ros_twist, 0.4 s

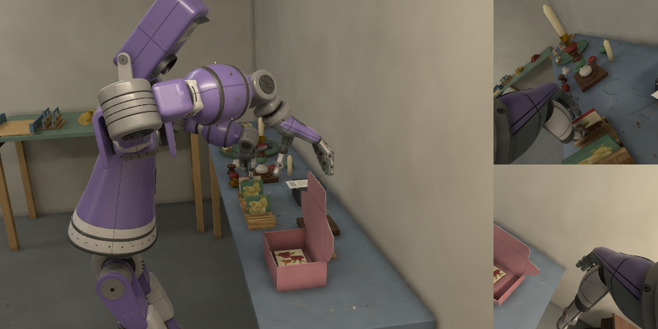R 391 -314 1227, 0 0 -100, 100 0 0, 96, tips 15 -12 123, 21 106 124, 4 106 125, -13 107 122. L 396 502 900, 0 0 -100, 0 -100 0, 22, tips 15 -28 124, 24 -65 125, 6 -66 125, -10 -40 66. Base. Camera 113 -1343 1624, 14 93 -34, 99 -16 -3

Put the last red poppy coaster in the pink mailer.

right_twist: {linear: {x: 0.000, y: 0.000, z: 0.000}, angular: {x: 0.00, y: 0.00, z: 0.00}}
right_gripper: {position: 0.096}
right_thumb: {thumb_x: 0.000, thumb_y: 0.000, thumb_z: 0.000}
right_index: {index_x: 0.000, index_y: 0.000, index_z: 0.000}
right_middle: {middle_x: 0.000, middle_y: 0.000, middle_z: 0.000}
right_ring: {ring_x: 0.000, ring_y: 0.000, ring_z: 0.000}
left_twist: {linear: {x: 0.001, y: 0.001, z: -0.018}, angular: {x: 0.00, y: 0.00, z: 0.00}}
left_gripper: {position: 0.020}
left_thumb: {thumb_x: 0.000, thumb_y: -0.005, thumb_z: 0.000}
left_index: {index_x: 0.000, index_y: 0.005, index_z: 0.000}
left_middle: {middle_x: 0.000, middle_y: 0.005, middle_z: 0.000}
left_ring: {ring_x: 0.000, ring_y: 0.000, ring_z: 0.000}
cmd_vel: {linear: {x: 0.000, y: 0.000}, angular: {z: 0.000}}
